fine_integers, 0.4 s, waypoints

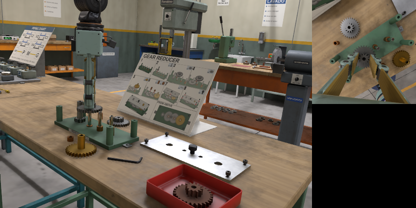R 620 -73 111, 0 0 -100, -66 -76 0, 40. Base. Camera 37 -883 356, 74 63 -24, 66 -75 7
61992,-7314,11127,29414,-10981,29,4015,0,0,0

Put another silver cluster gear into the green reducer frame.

61992,-7314,8627,29479,-10873,40,3077,-10,-8,1
